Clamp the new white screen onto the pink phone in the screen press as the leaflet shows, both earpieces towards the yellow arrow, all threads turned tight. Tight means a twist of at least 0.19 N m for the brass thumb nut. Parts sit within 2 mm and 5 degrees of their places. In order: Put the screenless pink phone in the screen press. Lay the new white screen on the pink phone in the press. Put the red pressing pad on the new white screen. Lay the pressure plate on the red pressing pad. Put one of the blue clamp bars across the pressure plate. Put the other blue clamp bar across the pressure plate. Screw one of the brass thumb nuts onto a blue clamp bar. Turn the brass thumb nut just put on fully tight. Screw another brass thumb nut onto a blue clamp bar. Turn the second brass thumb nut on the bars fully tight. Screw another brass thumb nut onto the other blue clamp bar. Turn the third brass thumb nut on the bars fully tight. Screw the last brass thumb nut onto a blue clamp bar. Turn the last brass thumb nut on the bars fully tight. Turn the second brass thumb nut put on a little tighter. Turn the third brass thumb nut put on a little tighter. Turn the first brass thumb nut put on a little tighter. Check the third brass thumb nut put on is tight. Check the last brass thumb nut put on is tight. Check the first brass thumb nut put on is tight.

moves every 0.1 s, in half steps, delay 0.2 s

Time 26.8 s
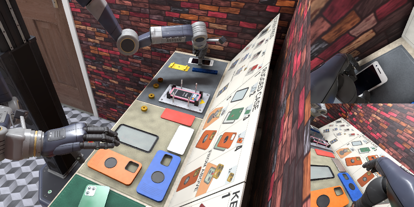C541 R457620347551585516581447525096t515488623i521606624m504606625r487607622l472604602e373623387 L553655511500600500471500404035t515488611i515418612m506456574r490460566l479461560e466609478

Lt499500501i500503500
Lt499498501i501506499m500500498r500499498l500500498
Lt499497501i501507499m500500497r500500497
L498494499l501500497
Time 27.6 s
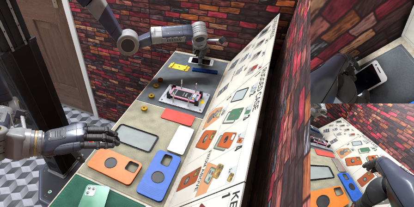C541 R457620347551585516581447525096t515488623i521606624m504606625r487607622l472604602e374623387 L553655511500600500471500404033t516486609i516421609m506456571r490460563l479461557e466609478

L499456502m500500497l500500498
L500468500
L500484500m500500497r500499498
L497494500
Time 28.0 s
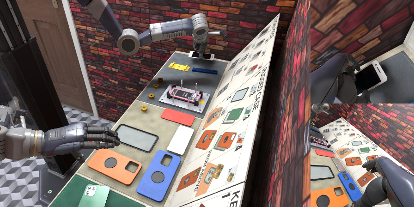C541 R457620347551585516581447525096t515488623i521606624m504606625r487607622l472604602e374623387 L553645511500600500471500404033t516486609i516421609m506456567r490460560l479460554e467608478

Lm500499498l500499499
hold
Lr499499499
L498494499
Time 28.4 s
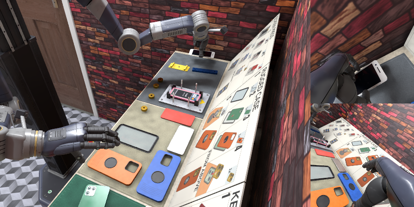C541 R457620347551585516581447525096t515488623i521606624m504606625r487607622l472604602e374623387 L553644511500600500471500404033t516486609i516421609m506455564r491459558l479459552e467608478

L496472495
L493446485500502500500
L485434465
L475436441500504500500
L469454422500504500500
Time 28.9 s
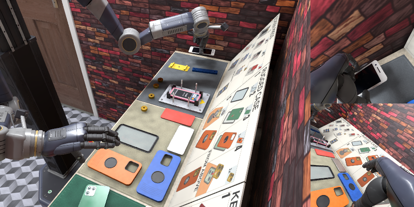C541 R457620347551585516581447525096t515488623i521606624m504606625r487607622l472604602e374623387 L552638509500600500470500404033t516486609i516421609m506455564r490459557l479459552e468608477

L466474413499504502500
L464488409497506500500
L464496409498506499500
L462500408497506500500
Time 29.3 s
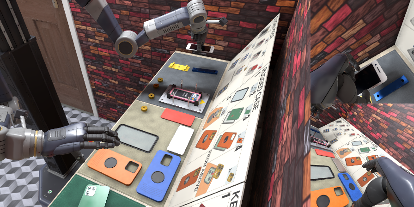C541 R457620347551585516581447525096t515488623i521606624m504606625r487607622l472604602e374623387 L545628491500600500467500406033t516486609i516421609m506455564r490459557l478459552e464609470

L464498409497506500500
L464498409499506502500
L464500409499506502500
L464500409498506499500
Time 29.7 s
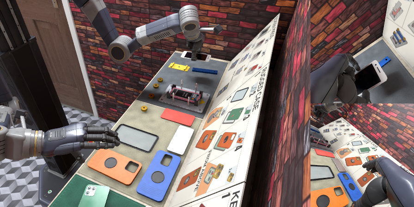C541 R457620347551585516581447525096t515488623i521606624m504606625r487607622l472604602e374623387 L538628471501600498463499407033t516486609i516421609m506455564r490459557l478459552e459611464

L464502409498506499500
L464506409
L466514413499502502500
L473538434499502502500
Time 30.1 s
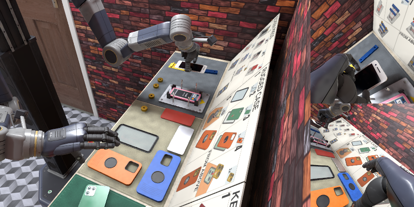C541 R457620347551585516581447525096t515488623i521606624m504606625r487607622l472604602e374623387 L530628450501600498459499409033t516486609i516421609m506455564r490459557l478459552e455611458

L483560459
L493564483
L497552498
L498530503
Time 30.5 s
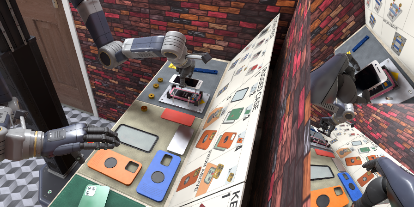C541 R457620347551585516581447525096t515488623i521606624m504606625r487607622l472604602e374623387 L525636438501600498458499409033t516486609i516421609m506455564r490459557l478459552e452611456

hold
hold
hold
hold
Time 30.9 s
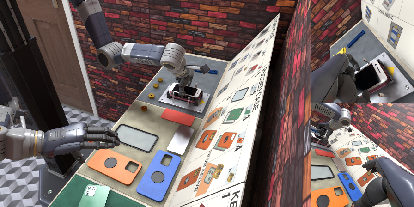C541 R457620347551585516581447525096t515488623i521606624m504606625r487607622l472604602e374623387 L525644437500600498458498409033t516486609i516421609m506455564r490459557l478459552e451613457

hold
L500498503
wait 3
L499506502500502500500
L497514500
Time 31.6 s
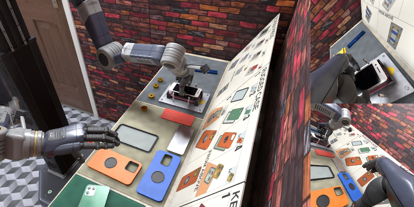C541 R457620347551585516581447525096t515488623i521606624m504606625r487607622l472604602e374623387 L525644437500600498458498409033t516486609i516421609m506455564r490459557l478459552e451612457

L497516500
L499516502
L499516502
L498516503
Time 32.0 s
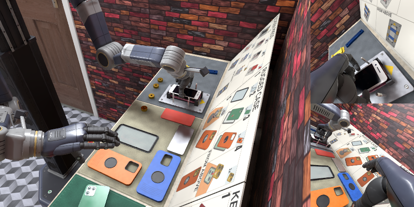C541 R457620347551585516581447525096t515488623i521606624m504606625r487607622l472604602e374623387 L525647437500600498457498410033t516486609i516421609m506455564r490459557l478459552e450613457

hold
L499502502
hold
hold
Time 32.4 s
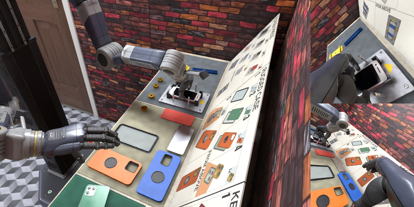C541 R457620347551585516581447525096t515488623i521606624m504606625r487607622l472604602e374623387 L525649437500600498457498410033t516486609i516421609m506455564r490459557l478459552e449613458

Lt500496499i501503500r500499500
Lt500499500i500501500r500499500
Lt500501501i500499501r500501500
Lt499502502i499498503r500501500
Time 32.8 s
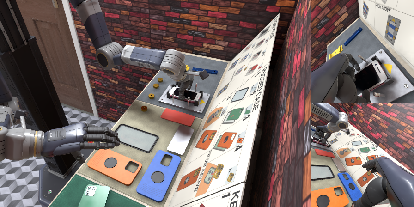C541 R457620347551585516581447525096t515488623i521606624m504606625r487607622l472604602e374623387 L525649437500600498457498410033t516486609i516421609m506455564r490458557l478459552e449613458

Lt499504506i499496506
Lt500507511i500492513m500501505r500500503l500500502
Lt500507511i500493511m500501507r500500504l500501503
Lm500501507r500501503
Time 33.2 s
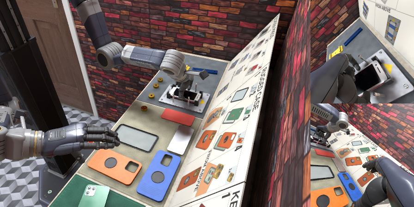C541 R457620347551585516581447525096t515488623i521606624m504606625r487607622l472604602e374623387 L525649437500600498457498410040t515490615i515415616m506456565r490459558l478459553e449613458

Lm500500506r500500502l501502503
Lr500500502l501501503
L499496502r500500502l501501503
L499478502r500500502
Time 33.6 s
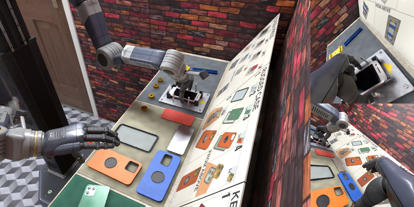C541 R457620347551585516581447525096t515488623i521606624m504606625r487607622l472604602e374623387 L525649437500600498457498410046t515495623i515411623m506457573r490459562l479461557e449613458

L499458502r500500502l500500502
L499446502t499500500r500500502
L499444502t500500499r500500502
L499448502
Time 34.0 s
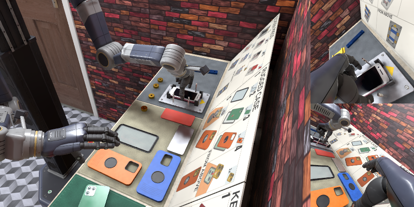C541 R457620347551585516581447525096t515488623i521606624m504606625r487607622l472604602e374623387 L525642437500600498457498410046t515495622i515411623m506456574r490459565l479461559e451612457

L497458500
L497476500
L499492502t499500501
Lt500500501
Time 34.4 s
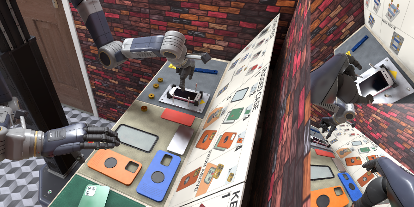C541 R457620347551585516581447525096t515488623i521606624m504606625r487607622l472604602e374623387 L525633437501600497457498410046t515495622i515411623m506456574r490459566l479461559e453611455

hold
L498498499500500497500t500499498i500504494
L492486487494500488500t500496493i500505493
L483474471488500479500t500496493i500504493
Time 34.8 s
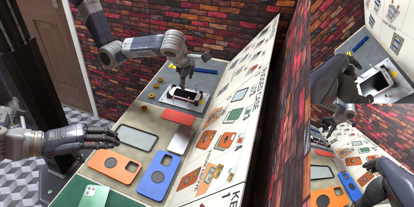C541 R457620347551585516581447525096t515488623i521606624m504606625r487607622l472604602e374623387 L525633437501600498457498410045t515494622i515412622m506456574r490459566l479461559e453611455

L474472450482500470500t500495493i500502496
L468478434481498467500t500496499i500504499r500500499l500500499
L471494423495498489500t500499497i500501497r500501500l500499500
L477510421512500518500t500498499i500502500
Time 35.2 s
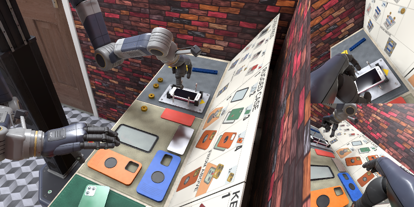C541 R457620347551585516581447525096t515488623i521606624m504606625r487607622l472604602e374623387 L521628426521597486457496410037t515489614i515418615m506456574r490459566l479461559e447613455

L483530430520500531500t500495499i500503500m500500497r500500498l501499498
L486548446520500534500t500500498i500499499m500500501r500500501l501500500
L491566471512500521500t500501499m500500501
L496576495503500507500
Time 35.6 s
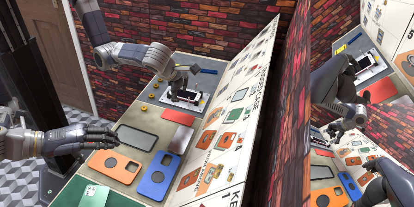C541 R457620347551585516581447525096t515488623i521606624m504606625r487607622l472604602e373623387 L517634411503600498458500409032t515485613i515421614m506456572r490460565l479460558e452604443

L497570505i500499500
L498550503
L499526502
hold
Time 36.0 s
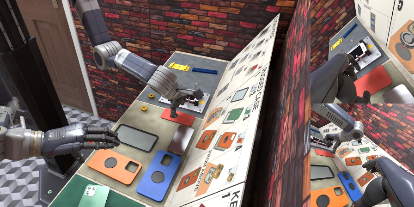C541 R456620347551585516581447525096t515488623i521606624m504606625r487607622l472604602e374623387 L516649410500600500458500409036t515488612i515418613m506456574r490460566l479461559e451605443

hold
hold
L500510503
L500522503
L500522500
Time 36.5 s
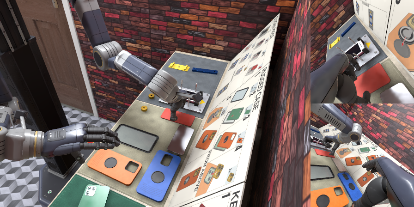C541 R457620347551585516581447525096t515488623i521606624m504606625r487607622l472604602e374623387 L516650410500600500458500409036t515488612i515418613m506456574r490460566l479461559e451605443

L498516499
L495510497
L496508495
L497504498
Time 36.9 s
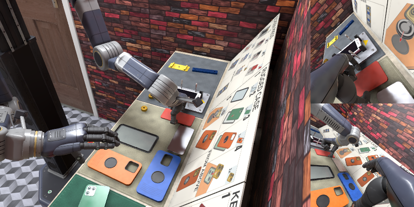C541 R457620347551585516581447525096t515488623i521606624m504606625r487607622l472604602e374623387 L516654410500600500458500409036t515488612i515418613m506456574r490460566l479461559e451605443

Lt501501500
hold
hold
Lt501496495
hold
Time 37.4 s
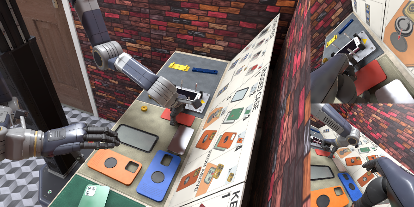C541 R457620347551585516581447525096t515488623i521606624m504606625r487607622l472604602e374623387 L516655409501600500458500409034t515486610i515417613m506456574r490460566l479461559e451604443

Lt501496495
Lt501496498
Lt501495499
Lt501495500
hold
Lt500498500
hold
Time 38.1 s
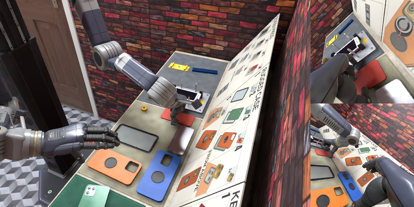C541 R457620347551585516581447525096t515488623i521606624m504606625r487607622l472604602e373623387 L516655409501600500458500409028t517479606i515417613m506456574r490460566l479461559e451604443

Lt500499500
hold
Lt500501500
Lt500501499i501506499m500500499r500499499
Lt500500499i501507499m500500497r500500497l500500498
hold
Lm500500497r500500497l500500497
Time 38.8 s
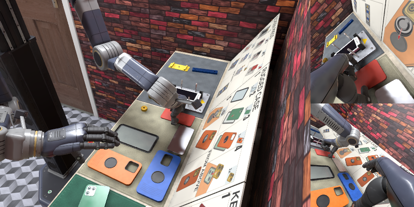C541 R457620347551585516581447525096t515488623i521606624m504606625r487607622l472604602e373623387 L516655409500600500458500409025t517478606i515419612m506456574r490460566l479461559e451604443

Lm500500498r500499498
Lm500500498r500499498
hold
Lm500500499
Li500503499l500499499
hold
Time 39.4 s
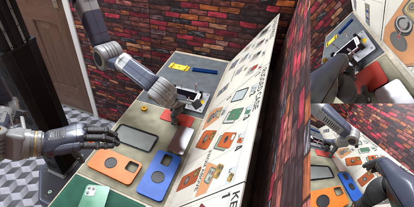C541 R457620347551585516581447525096t515488623i521606624m504606625r487607622l472604602e374623387 L516655409500600500458500409024t517478606i516422612m506456569r490459561l479460555e451605443

hold
hold
hold
hold
hold
hold
hold
hold
hold
hold
hold
hold
hold
Lr500500499
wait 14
L497494500
L497486500
L499474502t500499500
L500462503t500498500i500501499m500500499
L500458503t500501501i500498496m500500505r500500505l500501505
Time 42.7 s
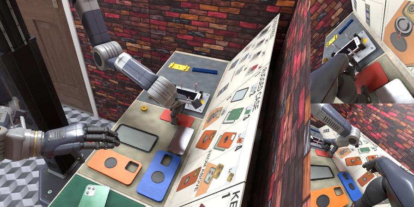C541 R457620347551585516581447525096t515488623i521606624m504606625r487607622l472604602e373623387 L516653409500600500458500409022t517477606i516424611m506456569r490459561l479460555e451605443

L500458503t500498501i500500497
L499468502t501498501
Li501506499
Lt501498500
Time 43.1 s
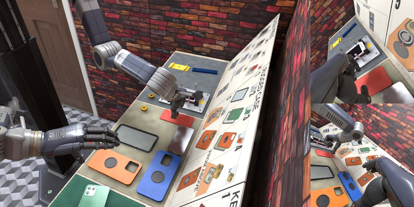C541 R457620347551585516581447525096t515488623i521606624m504606625r487607622l472604602e373623387 L516646409500600500458500409022t516477606i516423608m506457573r490460565l479461559e451604442

Li501505500
Li501505500
Lt499504500i500505501
Li500505500
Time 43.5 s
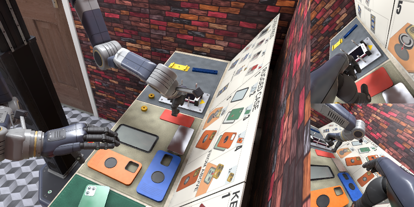C541 R457620347551585516581447525096t515488623i521606624m504606625r487607622l472604602e374623387 L516644409500600500458500409016t517474607i517429608m506456574r490459566l478461560e452604442

Lt499508500i499491500
Lt498512505i498484505
Li498485505
Lt499506504
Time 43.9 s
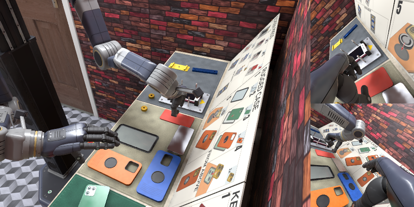C541 R457620347551585516581447525096t515488623i521606624m504606625r487607622l472604602e374623387 L516644409500600500458500409022t517480607i517429608m506456574r490459566l478461560e452604442

Lt500502502
Lt500501501
L499502502
L499512502
L499522502
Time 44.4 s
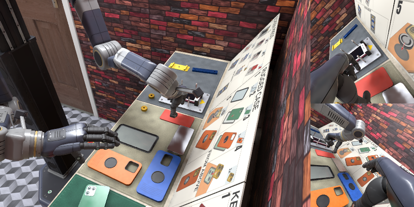C541 R457620347551585516581447525096t515488623i521606624m504606625r487607622l472604602e374623387 L516644409500600500458500409036t515488612i515418613m506456574r490459566l478461560e452604442

L498526503
L499520504
hold
L499502502500500500500
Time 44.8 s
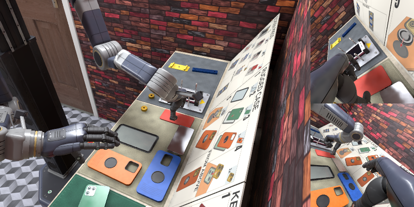C541 R457620347551585516581447525096t515488623i521606624m504606625r487607622l472604602e374623387 L516649409500600500458500409037t515489612i515418613m506456574r490459566l478461560e451604442

hold
L499498502
L499498502500502500500
L496498499500504500500
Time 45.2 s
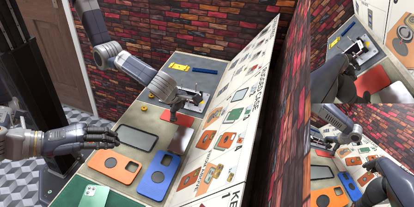C541 R457620347551585516581447525096t515488623i521606624m504606625r487607622l472604602e374623387 L516650409500600500458500409037t515489612i515418613m506456574r490459566l478461560e451604442

L495498497500504500500
hold
hold
hold
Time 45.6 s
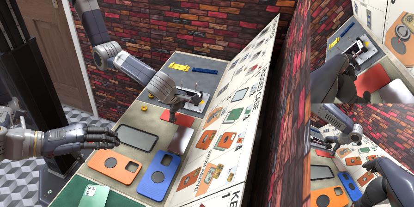C541 R457620347551585516581447525096t515488623i521606624m504606625r487607622l472604602e374623387 L515650408500600500456500410037t515489612i515418613m506456574r490459566l478461560e451604442

L500512503
L500524503
L499528504
L499522504
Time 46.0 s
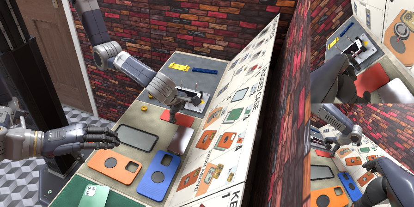C541 R457620347551585516581447525096t515488623i521606624m504606625r487607622l472604602e374623387 L516652408500600500456500410037t515489612i515418613m506456574r490459566l478461560e451604442

L499512502
hold
L498504503
hold
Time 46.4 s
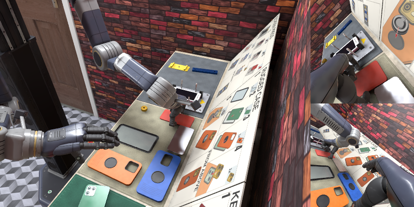C541 R456620347551585516581447525096t515488623i521606624m504606625r487607622l472604602e374623387 L516655408500600500456500410036t515488612i515418613m506456574r490459566l478461560e451604443

Li501504495
Lt501500500i501505495
Lt500499500i500502499
Lt501495499i500502502m500500499r500500499l501500499
L498502503t501494499m500500498r500500498l501500498
L498494503t501494498i500503500m500500497r500500497l500500497
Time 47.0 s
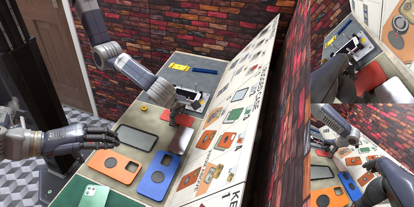C541 R456620347551585516581447525096t515488623i521606624m504606625r487607622l472604602e373623387 L516655408500600500456500410035t515488611i516421610m506456574r490459566l478461560e451605443

L498484503m500500497r500500497
L499468502m500500497l500500498
L499458502t500496499i501505499m500500497r500499498l500499498
L499454502t500495500i501506499r499499498
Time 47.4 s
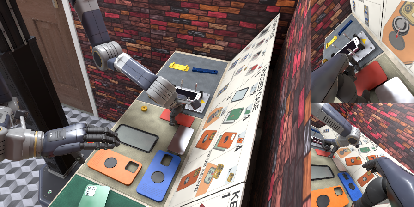C541 R457620347551585516581447525096t515488623i521606624m504606625r487607622l472604602e373623387 L515653409500600500456500410032t516486610i515421611m506456571r490459563l478461557e451605443

L499460502t500494499m500500498r499499498l500499498
L500476503t500493499i501507498m500500498r500500498l500500498
hold
L499498502t500491499i501509498m500499498r500499498l501500498
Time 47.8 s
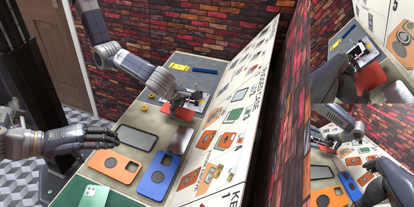C541 R457620347551585516581447525096t515488623i521606624m504606625r487607622l472604602e374623387 L515644409500600500456500410032t515486610i516421611m506456568r490458560l478459555e451604442

hold
Lt500490498i501510497m500499497r500499498l500499498
hold
L499484502m500500498r500499498
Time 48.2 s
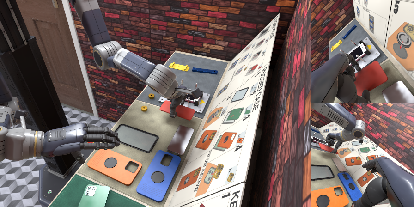C541 R457620347551585516581447525096t515488623i521606624m504606625r487607622l472604602e374623387 L516644409500600500456500410033t515486611i516421611m506455566r490458558l479459553e451604442

L500462503
L502442511
L507436529
L515448552498500499500
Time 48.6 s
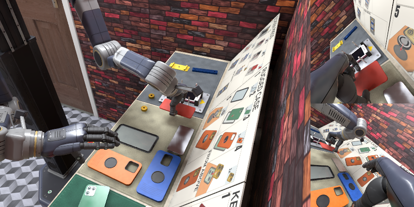C541 R457620347551585516581447525096t515488623i521606624m504606625r487607622l472604602e374623387 L516639409500600500456500410033t515486611i515421611m506455563r490457557l478459552e452603442

L523472575498500496500
L529490588499498494500
L529500591499498494500
L524518580
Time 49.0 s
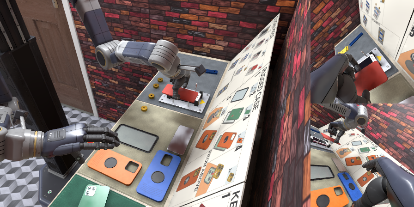C541 R457620347551584516581447525096t515488623i521606624m504606625r487607622l472604602e374623387 L520630421502600499456500410033t515486611i515421611m506455563r490457556l478459552e453607449

L518542561500500497500
L511554537
L503552517
L499536504
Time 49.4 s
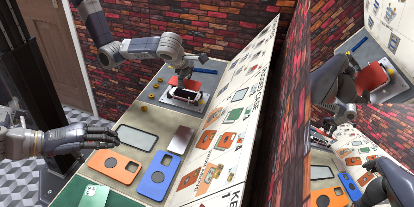C541 R457620347551585516581447525096t515488623i521606624m504606625r487607622l472604602e374623387 L525636437504600498456500410033t515486611i515421611m506455563r490457556l478459552e451612457

L497516500
hold
hold
hold
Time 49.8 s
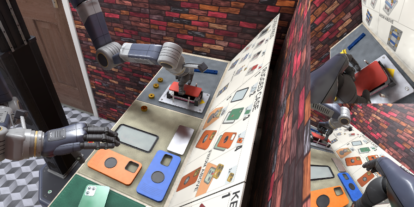C541 R457620347551585516581447525096t515488623i521606624m504606625r487607622l472604602e373623387 L525642437505600498456500410033t515486611i515421611m506455563r490457556l478459552e450613458

L499506502500498500500
L499514502
L500516500
L500514500
